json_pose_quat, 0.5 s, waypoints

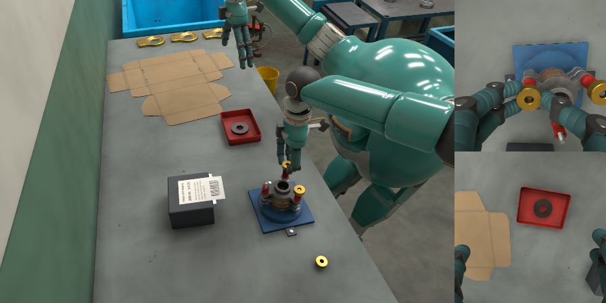R 400 -258 272, 0 0 -100, 0 100 0, 126, tips 0 -75 146, 12 74 147, -12 74 147. L 413 81 124, 1 -1 -100, 29 96 0, 17, tips 0 18 145, 12 -16 146, -12 -16 146. Base. Camera 778 530 715, -29 -66 -70, -91 42 -1
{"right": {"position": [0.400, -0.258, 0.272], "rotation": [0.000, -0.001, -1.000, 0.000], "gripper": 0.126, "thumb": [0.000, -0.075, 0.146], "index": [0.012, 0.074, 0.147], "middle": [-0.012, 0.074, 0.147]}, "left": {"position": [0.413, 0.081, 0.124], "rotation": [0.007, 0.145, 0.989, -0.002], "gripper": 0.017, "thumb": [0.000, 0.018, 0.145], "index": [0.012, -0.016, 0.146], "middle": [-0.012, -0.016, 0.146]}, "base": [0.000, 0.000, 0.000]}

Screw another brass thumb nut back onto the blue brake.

{"right": {"position": [0.400, -0.259, 0.272], "rotation": [0.001, -0.001, -1.000, -0.001]}, "left": {"position": [0.414, 0.080, 0.123], "rotation": [0.006, 0.672, 0.741, 0.002], "gripper": 0.002, "thumb": [0.000, -0.004, 0.135], "index": [0.012, 0.000, 0.140], "middle": [-0.012, 0.002, 0.139]}}
